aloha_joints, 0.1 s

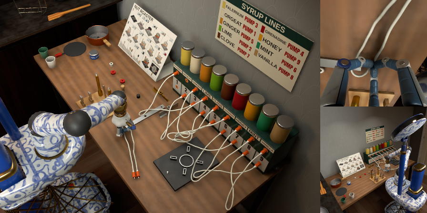R joints 78 51 77 129 117 -58 59, 390 -106 16, -1 0 -100, -94 35 1, 2, tips 0 -10 133, 7 6 133, -7 5 133. Torso joints 512. Base. Camera -15 -992 1324, 38 53 -76, 81 -59 0
[1.364, 0.897, 1.339, 2.248, 2.034, -1.019, 1.025, 0.02, 0.000, -0.010, 0.133, 0.007, 0.006, 0.133, -0.007, 0.005, 0.133, 0.512, 0.000, 0.000, 0.000]

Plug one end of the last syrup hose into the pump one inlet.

[1.367, 0.896, 1.341, 2.250, 2.033, -1.016, 1.026, 0.11, 0.000, -0.018, 0.132, 0.015, 0.009, 0.132, -0.015, 0.008, 0.133, 0.512, 0.000, 0.000, 0.000]
